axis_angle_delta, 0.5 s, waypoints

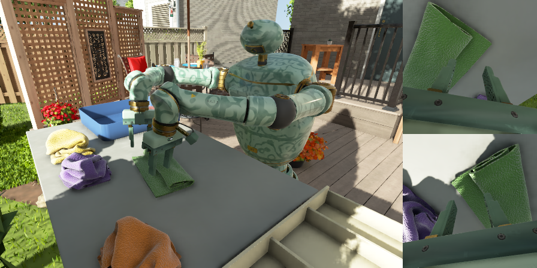R 671 -106 872, 12 12 -99, -90 43 -5, 47. L 701 85 875, 10 -16 -98, 97 24 6, 47. Base. Camera 975 620 1232, -58 -72 -39, -78 62 1

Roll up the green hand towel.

right position: 1.8 -1.9 -2.1; rotation: 0.32 0.15 -0.93 24.6; gripper: 4.3
left position: 2.6 2.8 -2.2; rotation: -0.43 0.19 0.88 23.6; gripper: 4.4
base: 0.0 0.0 0.0
